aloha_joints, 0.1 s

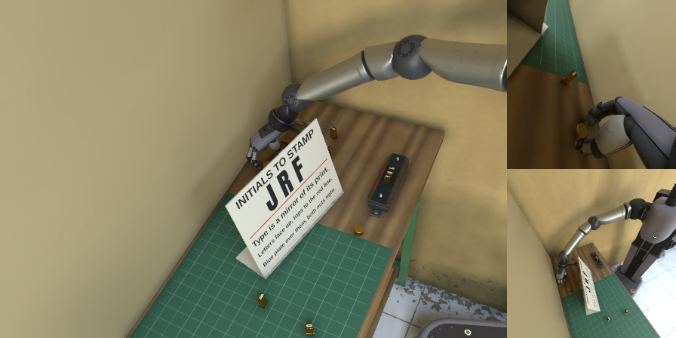R joints 77 40 62 41 -36 -28 -48, 636 -308 23, 0 0 -100, 93 37 0, 28, tips 13 18 105, 20 59 105, 6 59 105, -8 34 55. Torso joints 830. Base. Camera 406 586 1023, 19 -64 -74, -98 -14 -13
[1.351, 0.690, 1.083, 0.712, -0.634, -0.497, -0.835, 0.35, 0.013, 0.018, 0.105, 0.020, 0.059, 0.105, 0.006, 0.059, 0.105, -0.008, 0.034, 0.055, 0.830, 0.000, 0.000, 0.000]

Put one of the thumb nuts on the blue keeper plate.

[1.320, 0.671, 1.105, 0.672, -0.618, -0.502, -0.864, 0.25, 0.013, 0.022, 0.105, 0.020, 0.054, 0.105, 0.006, 0.054, 0.105, -0.008, 0.034, 0.055, 0.830, 0.000, 0.000, 0.000]
